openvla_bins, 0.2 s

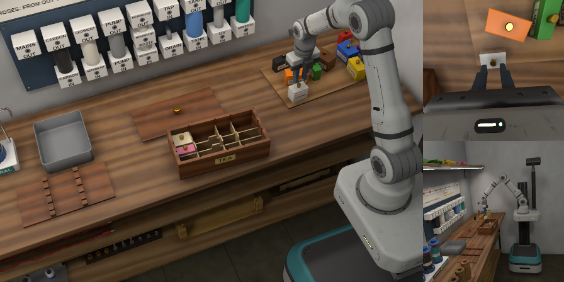R 316 -226 1902, 4 62 78, 90 -35 24, 25. Base. Camera 1463, -3 -62 -78

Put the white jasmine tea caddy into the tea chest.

128 136 138 128 128 128 57 128 128 128
